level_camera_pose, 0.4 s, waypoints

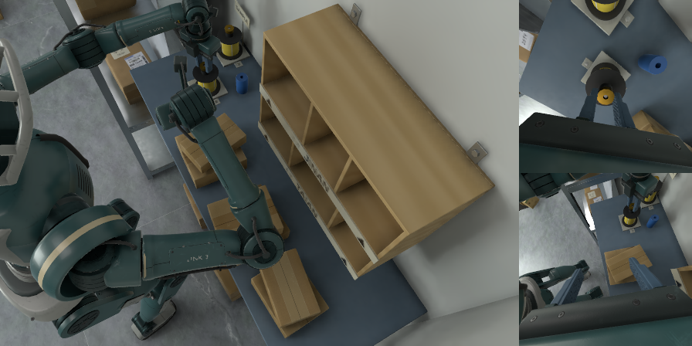R -155 739 514, -25 82 51, 90 0 44, 82. L -143 938 822, 0 100 0, 80 0 -60, 27. Base. Camera 1053, 2 90 44, 100 -2 0
R461685378475582551590500544082 L464734455500600500580500440027 B500500500

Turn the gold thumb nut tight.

L464734456500600500499500400000
